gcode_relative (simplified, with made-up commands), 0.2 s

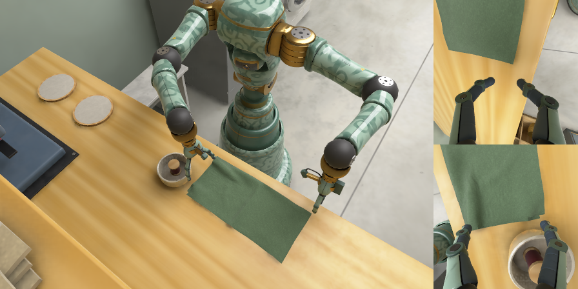R 492 124 56, 5 31 -95, 99 -16 0, 83, tips 0 -48 97, 0 48 97. L 414 443 57, 34 7 -94, -94 0 -34, 27, tips 0 19 96, 0 -19 97. Camera 812 462 845, -43 -36 -83, -58 81 -5

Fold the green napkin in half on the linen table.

T1 G91 G1 X0.3 Y-0.4 Z0.4
T2 G91 G1 X0.4 Y0.7 Z0.1 A0.0 B0.0 C0.0 S27.1
